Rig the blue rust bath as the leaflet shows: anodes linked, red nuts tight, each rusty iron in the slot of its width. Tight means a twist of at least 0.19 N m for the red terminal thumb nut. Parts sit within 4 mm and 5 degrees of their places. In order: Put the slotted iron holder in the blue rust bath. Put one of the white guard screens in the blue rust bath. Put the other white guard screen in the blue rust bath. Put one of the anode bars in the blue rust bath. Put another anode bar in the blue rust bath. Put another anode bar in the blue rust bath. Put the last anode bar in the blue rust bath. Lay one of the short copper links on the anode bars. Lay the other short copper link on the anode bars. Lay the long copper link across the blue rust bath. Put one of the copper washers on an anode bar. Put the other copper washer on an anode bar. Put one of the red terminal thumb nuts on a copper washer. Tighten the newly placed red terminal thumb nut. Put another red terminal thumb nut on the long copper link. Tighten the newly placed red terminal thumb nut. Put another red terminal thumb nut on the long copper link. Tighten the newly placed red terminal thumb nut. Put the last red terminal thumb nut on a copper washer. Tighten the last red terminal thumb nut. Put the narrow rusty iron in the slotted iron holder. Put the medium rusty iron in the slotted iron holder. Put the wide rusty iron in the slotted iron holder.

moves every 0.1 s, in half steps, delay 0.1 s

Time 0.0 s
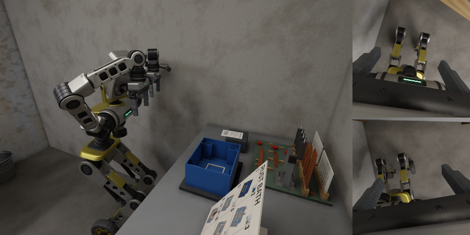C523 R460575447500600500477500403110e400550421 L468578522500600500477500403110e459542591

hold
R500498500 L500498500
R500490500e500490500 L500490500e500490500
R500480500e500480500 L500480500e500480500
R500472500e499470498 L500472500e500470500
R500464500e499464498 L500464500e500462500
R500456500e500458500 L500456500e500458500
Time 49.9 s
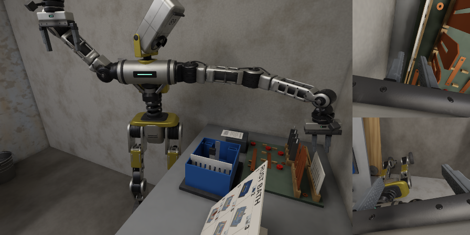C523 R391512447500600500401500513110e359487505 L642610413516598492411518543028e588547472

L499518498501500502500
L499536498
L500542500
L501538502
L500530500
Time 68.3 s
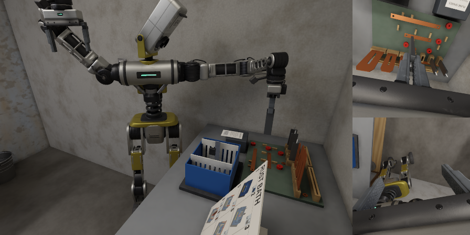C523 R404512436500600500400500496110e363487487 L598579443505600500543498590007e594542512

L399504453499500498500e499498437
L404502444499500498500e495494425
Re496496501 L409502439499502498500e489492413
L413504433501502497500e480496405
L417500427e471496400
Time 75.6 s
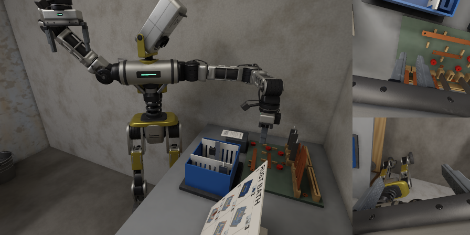C523 R404512436500600500400500496110e363487487 L586599417500600500544500590019e592546487

L595500543
L595500543
L595500541
L595498541
L597498542
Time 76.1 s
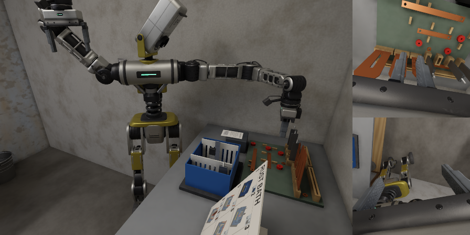C523 R404512436500600500400500496110e363487487 L612599429500600500544500590019e594545498

L595504541
L590512540
L573524532
L540538518
L515536505
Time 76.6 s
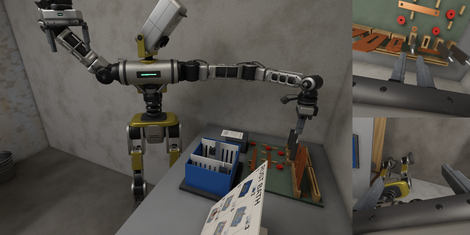C523 R404512436500600500400500496110e363487487 L635602439500600500544500590019e594545499

L503518501
L500504500
hold
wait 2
L499500498
L497500497
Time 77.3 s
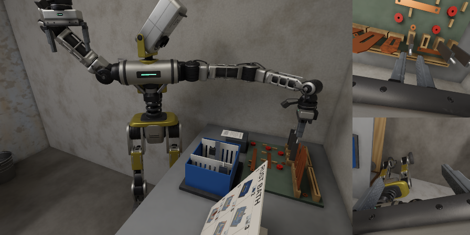C523 R404512436500600500400500496110e363487487 L636606439500600500544500590019e594546498

hold
hold
hold
L503522501500498500500
L503544501500496500500
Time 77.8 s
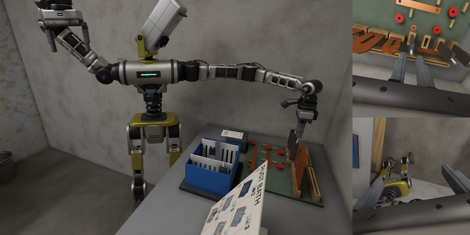C523 R404512436500600500400500496110e363487487 L635606439500600500544500590019e594546498

L503554501
L503550501
L500540500
L499528498
L500514500
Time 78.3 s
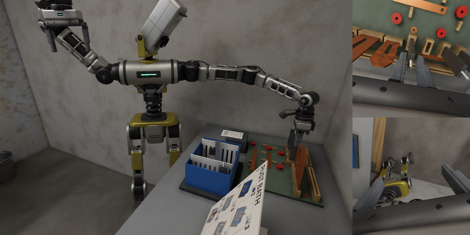C523 R404512436500600500400500496110e363487487 L636619439500600500542500591019e594548496

hold
hold
hold
L500500500500500500481
hold
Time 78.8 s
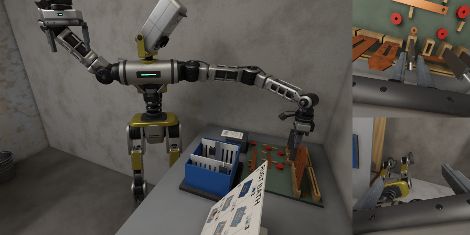C523 R404512436500600500400500496110e363487487 L636620439500600500542500591018e594549496

hold
hold
L500488500
L500466500
L496440499
L487420500
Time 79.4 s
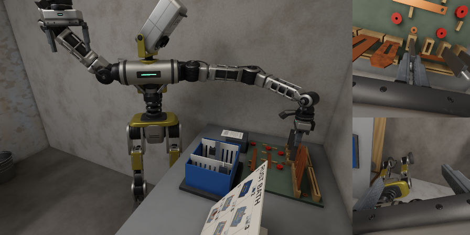C523 R404512436500600500400500496110e363487487 L636617439500600501542499591007e594548496

L463420502498500501500
L430436505496500499500
L405454508
L395462509497500499500
Re499500498 L393466508496502499500e499496545
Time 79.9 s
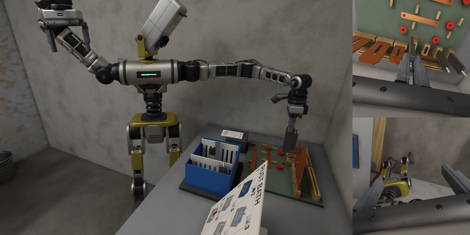C523 R404512436500600500400500496110e363487487 L622599440501600498542501591007e595543508

L393468508496502499500
L393468508
L393468508497500499500
L393468508
L393468508497502499500
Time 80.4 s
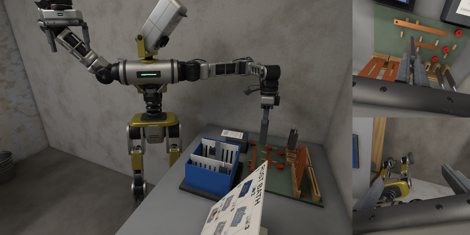C523 R404512436500600500400500496110e363487487 L593590442504600495543503590007e594541517

L392470506496502499500
L392474506496502499500
L412494508
L446524504
L475534500
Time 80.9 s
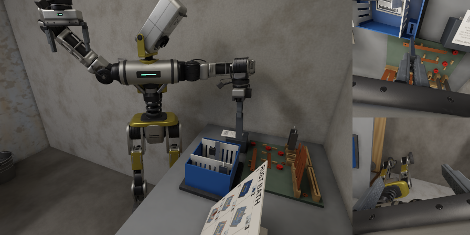C523 R404512436500600500400500496110e363487487 L566584444506599492544505589007e594541513

L492520501
hold
hold
hold
L497514499497500499500
